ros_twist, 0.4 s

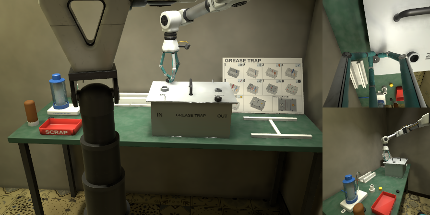R 499 -368 194, -1 -1 -100, -60 80 0, 13, tips 0 -9 196, 3 10 196, -6 -18 189. Base. Camera -801 -38 610, 90 -19 -39, -22 -98 -1

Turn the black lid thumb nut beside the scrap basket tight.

twist: {linear: {x: 0.000, y: -0.001, z: 0.042}, angular: {x: 0.00, y: 0.00, z: 0.00}}
gripper: {position: 0.000}
thumb: {thumb_x: 0.000, thumb_y: -0.049, thumb_z: 0.026}
index: {index_x: 0.060, index_y: 0.033, index_z: 0.042}
middle: {middle_x: -0.055, middle_y: 0.032, middle_z: 0.037}
cmd_vel: {linear: {x: 0.000, y: 0.001}, angular: {z: 0.001}}
